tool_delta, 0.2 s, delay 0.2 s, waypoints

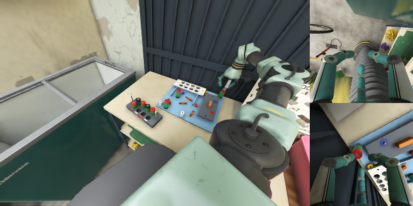R 492 458 581, 1 100 2, -100 1 1, 39, tips 0 -28 147, 23 14 146, -24 14 147. L -483 328 13, 0 100 -1, -13 0 99, 39, tips 0 28 146, 24 -14 147, -24 -13 146. Base. Head -37 47. Camera 1391, 0 73 68, 100 0 0

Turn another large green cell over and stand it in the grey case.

R496484501501500503499i500500500m500500500 L500500500500500500501t500499500i500500500m500500500 B500500500 E501500
